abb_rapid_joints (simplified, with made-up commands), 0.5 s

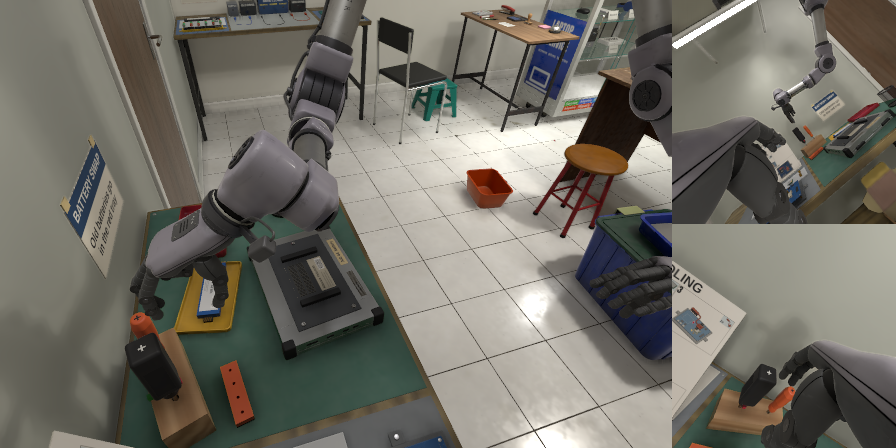R joints 17 22 79 -22 -85 78, 498 -558 274, 4 -13 -99, 13 -98 13, 62, tips 15 8 124, 24 85 125, 5 85 125, -11 40 66, -27 37 60. L joints 33 8 42 85 -93 -105, 508 104 191, 0 -68 -73, 0 73 -68, 96, tips 15 12 123, 26 -105 124, 5 -106 125, -16 -106 122, -40 -102 103. Torso joints 679. Base. Camera 827 -393 688, -75 9 -66, 12 99 0
T_ROB_R: MoveAbsJ [17.0,22.3,78.8,-21.8,-85.4,78.1], v10, fine, tool0;
T_ROB_R: g_MoveTo 61.6;
T_ROB_R: Set_thumb [15.2,8.5,124.2];
T_ROB_R: Set_index [24.0,84.9,125.4];
T_ROB_R: Set_middle [5.0,85.2,125.1];
T_ROB_R: Set_ring [-11.3,39.9,66.1];
T_ROB_R: Set_little [-27.0,37.5,59.7];
T_ROB_L: MoveAbsJ [32.9,7.7,42.1,85.4,-93.1,-105.4], v10, fine, tool0;
T_ROB_L: g_MoveTo 96.0;
T_ROB_L: Set_thumb [15.0,12.0,123.1];
T_ROB_L: Set_index [25.9,-105.5,124.4];
T_ROB_L: Set_middle [5.0,-106.2,125.3];
T_ROB_L: Set_ring [-16.1,-106.3,121.7];
T_ROB_L: Set_little [-39.7,-102.0,103.2];
Set_torso [679.3];
Set_base [0.0,0.0,0.0];

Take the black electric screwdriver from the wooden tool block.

T_ROB_R: MoveAbsJ [13.4,27.9,78.5,-16.3,-70.1,66.5], v80, fine, tool0;
T_ROB_R: g_MoveTo 61.4;
T_ROB_R: Set_thumb [15.3,8.6,124.4];
T_ROB_R: Set_index [24.0,85.0,125.4];
T_ROB_R: Set_middle [5.0,85.0,125.3];
T_ROB_R: Set_ring [-11.3,40.2,66.5];
T_ROB_R: Set_little [-27.0,37.5,60.2];
T_ROB_L: MoveAbsJ [33.0,7.7,42.0,85.4,-93.1,-105.5], v10, fine, tool0;
T_ROB_L: Set_thumb [15.0,11.9,123.1];
T_ROB_L: Set_index [25.9,-105.4,124.4];
